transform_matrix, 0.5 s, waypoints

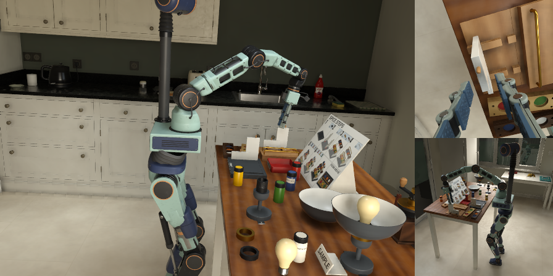R 548 296 158, -21 1 -98, -2 -100 0, 38. Base. Camera 41 -1599 624, 5 96 -29, 100 -4 6
matrix: 0.977 -0.024 -0.211 0.548 -0.023 -1.000 0.007 0.296 -0.211 -0.002 -0.978 0.158; gripper: 0.038
base: 0.000 0.000 0.000

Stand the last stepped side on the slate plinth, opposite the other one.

matrix: 0.977 -0.026 -0.210 0.549 -0.025 -1.000 0.007 0.296 -0.210 -0.002 -0.978 0.124; gripper: 0.000
